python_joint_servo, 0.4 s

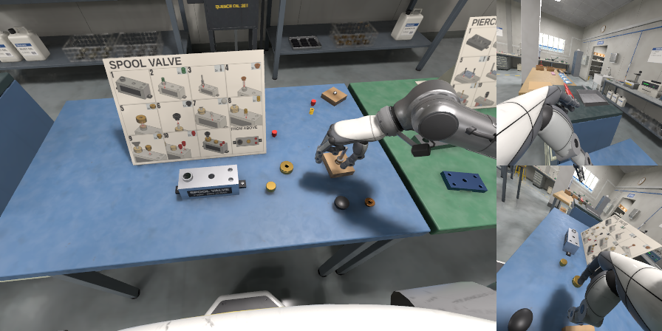R joints 19 78 -25 136 92 -54 -18, 455 -259 105, -2 10 -99, 35 93 9, 30, tips 13 19 134, 16 82 136, 7 47 80, -11 44 71. L joints -30 81 58 144 -135 98 -57, 412 513 331, 75 6 -66, -7 -98 -18, 104, tips 9 10 133, 25 -112 135, 6 -113 135, -11 -113 131. Torso joints 739. Base. Head -6 54. Camera 124 -7 579, 58 -6 -81, -10 -100 0
right.servo_j([0.327, 1.354, -0.431, 2.366, 1.612, -0.934, -0.313])
right.gripper.move(0.030)
right.move_thumb(0.013, 0.019, 0.134)
right.move_index(0.016, 0.082, 0.136)
right.move_middle(0.007, 0.047, 0.080)
right.move_ring(-0.011, 0.044, 0.071)
left.servo_j([-0.515, 1.406, 1.011, 2.509, -2.362, 1.706, -0.995])
left.gripper.move(0.104)
left.move_thumb(0.009, 0.010, 0.133)
left.move_index(0.025, -0.112, 0.135)
left.move_middle(0.006, -0.113, 0.135)
left.move_ring(-0.011, -0.113, 0.131)
torso.move(0.739)
base.move(0.000, 0.000, 0.000)
head.move(-0.100, 0.942)

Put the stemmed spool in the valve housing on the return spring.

right.servo_j([0.371, 1.328, -0.447, 2.118, 1.710, -0.991, -0.356])
right.move_thumb(0.014, 0.018, 0.134)
right.move_index(0.017, 0.082, 0.136)
right.move_middle(0.006, 0.047, 0.080)
right.move_ring(-0.011, 0.044, 0.070)
left.servo_j([-0.515, 1.405, 1.013, 2.510, -2.361, 1.708, -0.996])
head.move(-0.097, 0.941)
